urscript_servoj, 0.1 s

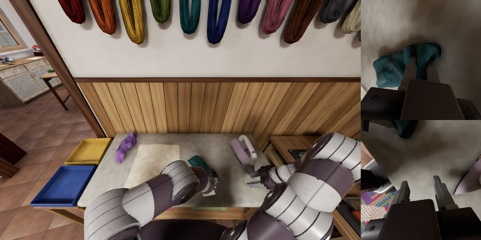R joints 53 34 7 113 -140 -47 32, 348 -383 962, 23 45 -86, 89 -46 -1, 50. L joints -57 22 62 70 -118 22 84, 402 -185 886, 57 -28 -77, -82 -15 -56, 19. Torso joints 737. Base. Camera 49 -3 1627, 77 0 -63, 0 -100 0
servoj([0.9248, 0.5955, 0.1277, 1.9775, -2.4510, -0.8132, 0.5512]) # right
rq_move(121) # right
servoj([-0.9988, 0.3811, 1.0907, 1.2278, -2.0543, 0.3913, 1.4594]) # left
rq_move(204) # left
set_torso([0.737])
set_base([0.000, 0.000, 0.0000])

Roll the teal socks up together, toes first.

servoj([0.9244, 0.5960, 0.1274, 1.9767, -2.4513, -0.8137, 0.5521]) # right
servoj([-0.9989, 0.3896, 1.0828, 1.2258, -2.0486, 0.3898, 1.4534]) # left
rq_move(212) # left
